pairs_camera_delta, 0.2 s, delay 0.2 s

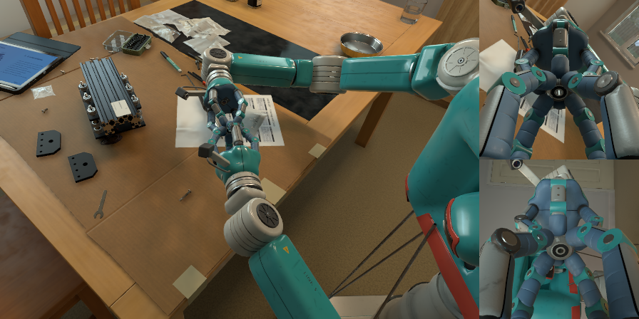R -20 -67 641, 17 74 -65, 60 45 66, 18, tips 0 -16 123, 17 0 123, 0 16 123, -15 0 123. L -19 -55 628, -18 -74 65, 11 -67 -73, 16, tips 0 12 122, 13 0 122, 0 -17 122, -16 0 123. Camera 602, 7 -67 -74

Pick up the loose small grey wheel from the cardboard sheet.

R: position x=+0 y=+0 z=+0 grip=+2 thumb thumb_x=+0 thumb_y=-2 thumb_z=+0 index index_x=+2 index_y=+0 index_z=+0 middle middle_x=+0 middle_y=+2 middle_z=+0 ring ring_x=-2 ring_y=+0 ring_z=+0 | L: position x=+0 y=+0 z=+0 grip=-15 thumb thumb_x=+0 thumb_y=-7 thumb_z=-3 index index_x=-8 index_y=+0 index_z=-4 middle middle_x=+0 middle_y=+8 middle_z=-4 ring ring_x=+11 ring_y=+0 ring_z=-5
